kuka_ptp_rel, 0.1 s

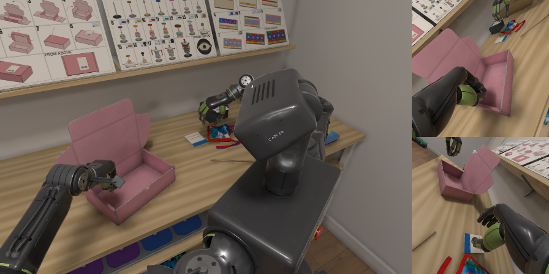R joints 68 84 -59 93 125 -60 -50, 469 -383 894, 19 20 -96, 61 75 27, 40, tips 15 19 124, 21 75 125, 4 75 125, -13 75 122, -27 77 109. L joints 87 56 -79 114 90 -49 3, 471 109 893, 12 -18 -98, -55 81 -22, 0, tips 15 -42 124, 22 -52 126, 4 -51 125, -13 -51 121, -27 -53 109. Torso joints 263. Base. Camera -79 387 1466, 49 -66 -57, -80 -61 2

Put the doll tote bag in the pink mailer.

R: PTP_REL {A1 -1.40, A2 2.86, A3 -0.42, A4 -0.73, A5 2.41, A6 1.99, A7 -1.63}
R: GRIP(39.9)
L: SET_thumb({thumb_x 0.9, thumb_y -0.6, thumb_z -0.2})
